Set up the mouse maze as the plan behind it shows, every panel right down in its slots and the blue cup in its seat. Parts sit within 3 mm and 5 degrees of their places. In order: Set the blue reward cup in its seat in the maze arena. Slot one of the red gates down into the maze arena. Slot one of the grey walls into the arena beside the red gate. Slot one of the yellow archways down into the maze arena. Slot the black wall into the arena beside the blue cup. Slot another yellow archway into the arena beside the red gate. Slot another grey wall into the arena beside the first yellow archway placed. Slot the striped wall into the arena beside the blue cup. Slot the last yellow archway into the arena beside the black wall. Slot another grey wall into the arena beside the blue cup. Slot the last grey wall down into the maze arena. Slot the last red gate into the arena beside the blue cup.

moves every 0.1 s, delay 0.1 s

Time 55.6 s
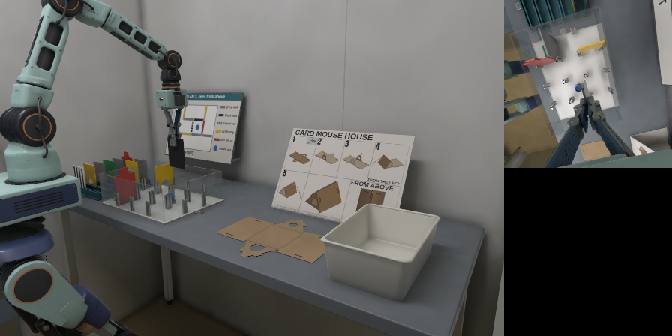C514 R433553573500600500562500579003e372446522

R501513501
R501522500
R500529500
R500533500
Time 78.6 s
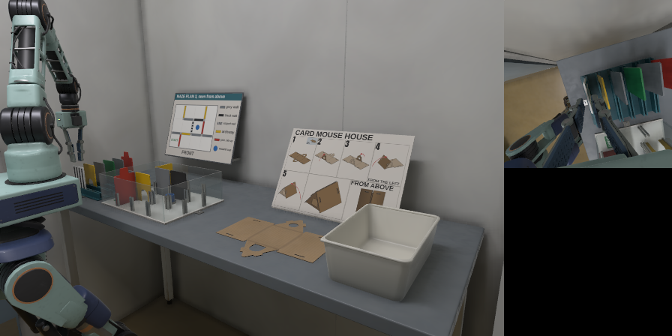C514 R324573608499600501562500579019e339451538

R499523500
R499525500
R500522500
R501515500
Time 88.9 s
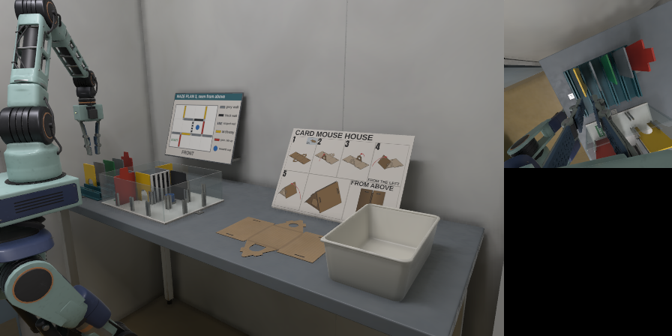C514 R336567614500600500567500575019e342452541

R486515507501496501500
R496509503
R499503501
hold
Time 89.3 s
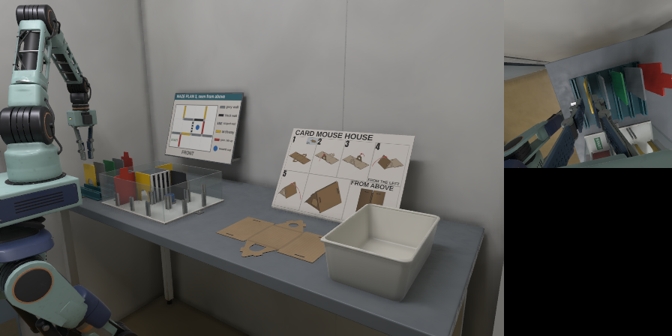C514 R331572617500600500562500579019e341454544

hold
R501507500
R501515500
R500523500
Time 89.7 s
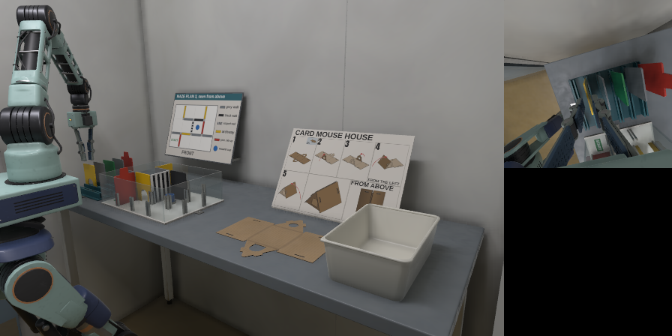C514 R331576617499600500562500578019e341455545

R500526500
R500522500
R500515500
R500508499
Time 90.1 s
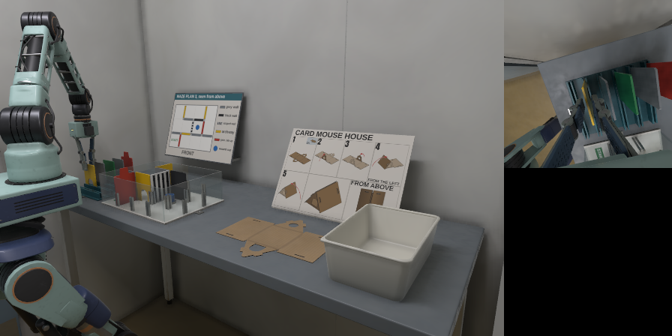C514 R331584617499600500562500578019e340458550

hold
R500500500
R500499500500499500481
hold
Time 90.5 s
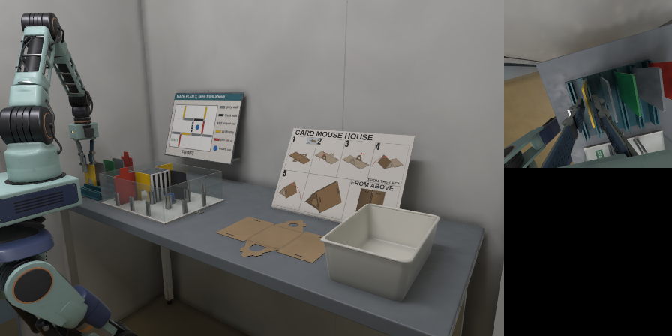C514 R331585617499600500561500579015e340459550

R500500500500500500500
hold
hold
hold
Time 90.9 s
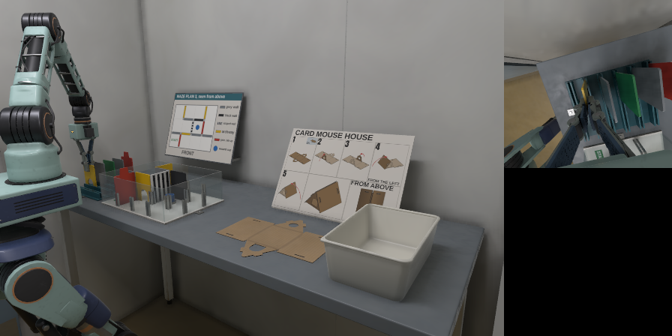C514 R331585617499600500562500579003e340459550

hold
hold
R500490500
R500477500
R500462500
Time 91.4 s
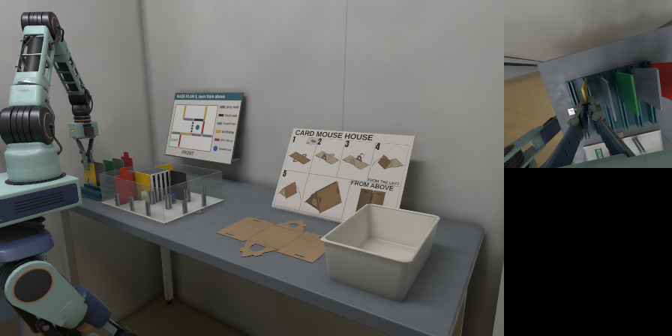C514 R331580617499600501562500579003e340457547

R500453500
R500447501
R502446500
R510449497500503500500
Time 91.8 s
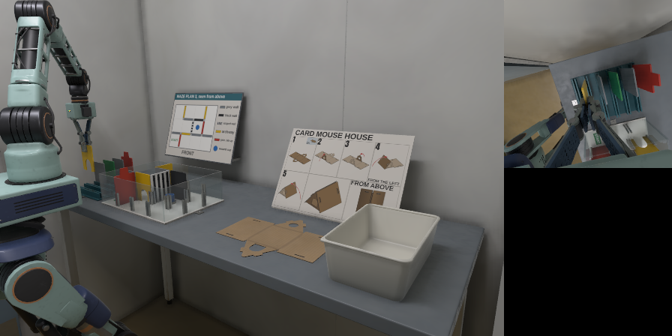C514 R331559617499600501562500579003e343450538

R520455493500506500500
R533472488499511500500
R543487485499516500500
R547497483499519500500
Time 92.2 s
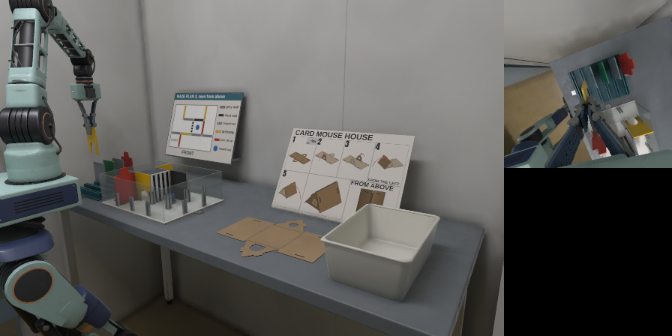C514 R344545612499600501573500568003e347446529

R548499482500520500500
R547499482500519499500
R547500483499519499500e505497491
R546500483499518500500
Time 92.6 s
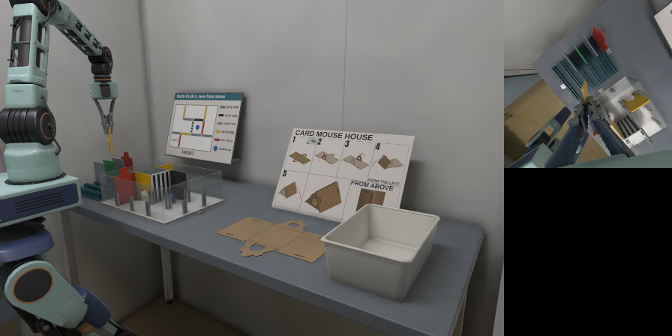C514 R368545604499600501591500541003e351444523

R547500483500519500500
R547500483500519499500
R547500483500519499500
R547500483500519499500
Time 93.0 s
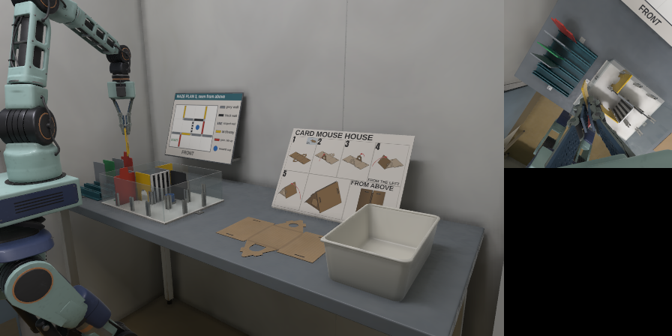C514 R385545598500600501599500517003e355443521

R547500483500519500500
R547500483500519500500
R546500483499519499500
R547500483499519499500
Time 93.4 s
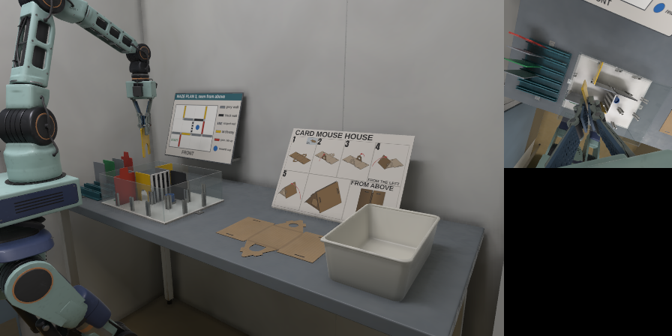C514 R406545590500600501599500488003e359444523

R546500484500519499500
R547500483500519500500
R546500483500519500500e512507513
R547500483500519499500
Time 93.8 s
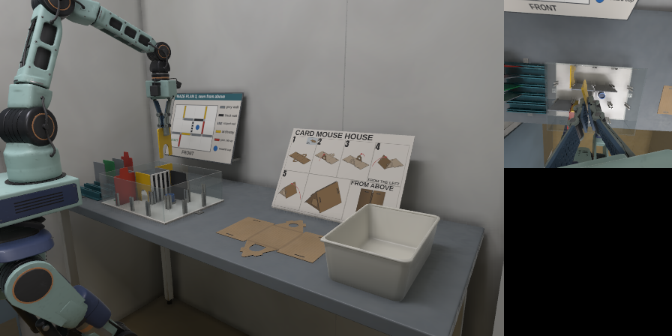C514 R426545583499600501592501460003e365447528

R547501483500518499500
R547508482500516499500
R542515484500512499500
R528518490500507499500
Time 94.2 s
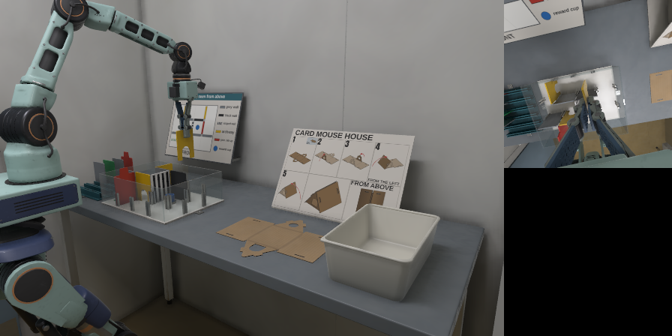C514 R446548576500600501580500440003e374452534

R514518495
R503511499
hold
R499500500
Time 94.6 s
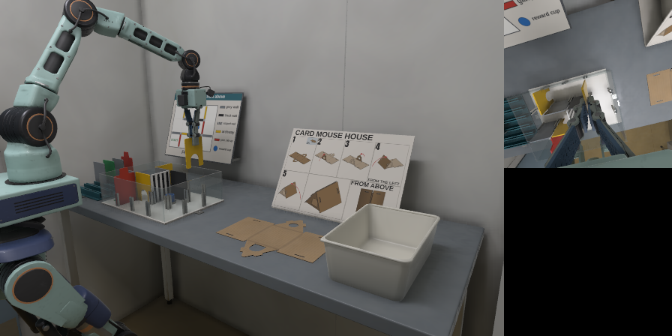C514 R450553575501600501579500438003e376453536

hold
hold
R500504500
R500509500
R500518501
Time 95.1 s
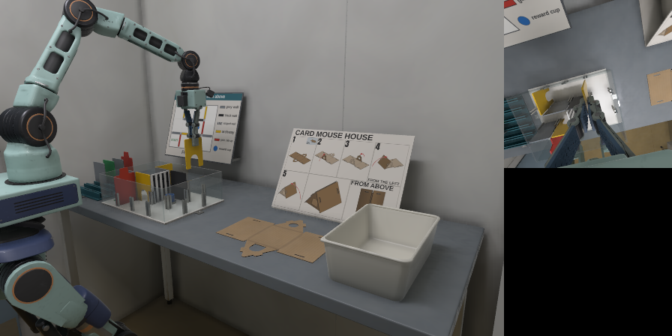C514 R450555575501600501579500438003e377454536

R500526501
R500532500
R499532499
R500525500
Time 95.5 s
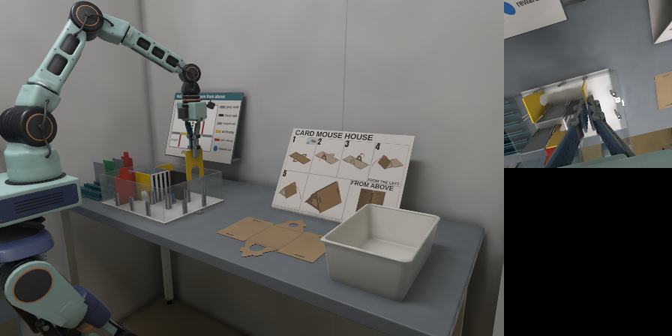C514 R450569575500600501579500438003e380457540

R500520500
R500517500
R500518500
R500522500e504508509
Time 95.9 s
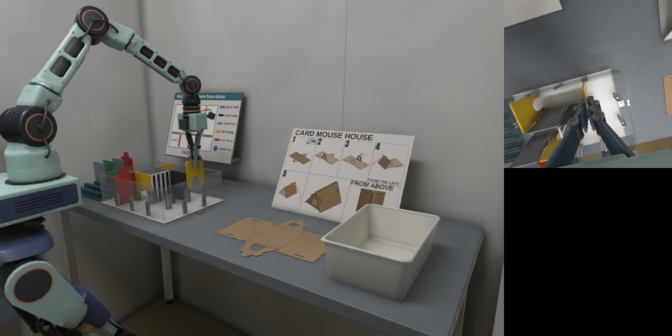C514 R450576575500600501579500438003e382460542

R500524500e505509510
R499520500e505507507
R500511499e503504503
R500505499e501502501
